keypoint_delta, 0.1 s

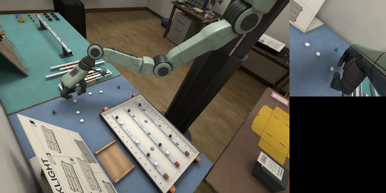R -223 640 546, -2 100 -2, -74 -3 -67, 12, tips 23 34 129, 23 78 130, 8 52 89, -13 49 80. Base. Camera 1469, 17 70 69, 97 -23 0

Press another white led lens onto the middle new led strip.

R501500499502500504495500498t500500500i500500500m500500500r500500500 B500500500
